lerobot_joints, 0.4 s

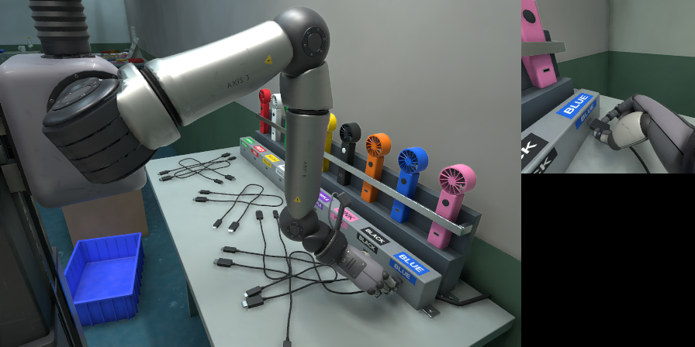R joints 115 1 -5 119 44 57 66, 474 -298 840, 73 -6 -69, -7 -100 2, 5, tips 14 27 104, 13 52 105, 5 38 53, -8 37 47. Torso joints 777. Base. Camera 50 -566 1269, 45 78 -43, 87 -49 1
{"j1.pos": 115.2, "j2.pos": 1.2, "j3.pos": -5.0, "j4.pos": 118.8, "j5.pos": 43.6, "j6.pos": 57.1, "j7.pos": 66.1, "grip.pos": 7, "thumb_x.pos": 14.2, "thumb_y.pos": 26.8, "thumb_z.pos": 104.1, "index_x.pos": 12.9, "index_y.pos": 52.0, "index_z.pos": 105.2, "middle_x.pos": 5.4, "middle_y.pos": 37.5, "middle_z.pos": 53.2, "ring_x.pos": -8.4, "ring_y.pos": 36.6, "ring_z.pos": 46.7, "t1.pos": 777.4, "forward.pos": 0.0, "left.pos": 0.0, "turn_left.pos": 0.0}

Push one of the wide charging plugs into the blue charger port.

{"j1.pos": 115.5, "j2.pos": 0.9, "j3.pos": -4.4, "j4.pos": 117.1, "j5.pos": 47.8, "j6.pos": 55.8, "j7.pos": 64.0, "grip.pos": 0, "thumb_x.pos": 14.3, "thumb_y.pos": 41.5, "thumb_z.pos": 99.2, "index_x.pos": 15.8, "index_y.pos": 35.1, "index_z.pos": 99.3, "middle_x.pos": 5.4, "middle_y.pos": 37.5, "middle_z.pos": 52.2, "ring_x.pos": -8.4, "ring_y.pos": 36.7, "ring_z.pos": 46.6, "t1.pos": 777.4, "forward.pos": 0.0, "left.pos": 0.1, "turn_left.pos": 0.0}
